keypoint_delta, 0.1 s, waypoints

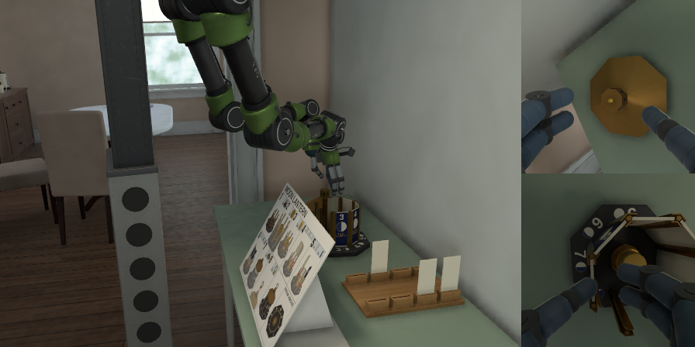R 239 508 1496, 16 98 -12, 14 -15 -98, 18, tips 0 -18 145, 12 16 146, -12 17 146. L 231 503 1738, 42 87 27, -37 43 -82, 59, tips 0 39 145, 12 -38 146, -12 -38 146. Base. Camera 682, -1 29 96, 100 2 0

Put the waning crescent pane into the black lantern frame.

R503496442536492497563478498t500498500i500503500m500503500 L500499500498502494502499501t500501501i500500500m500500500 B500499500
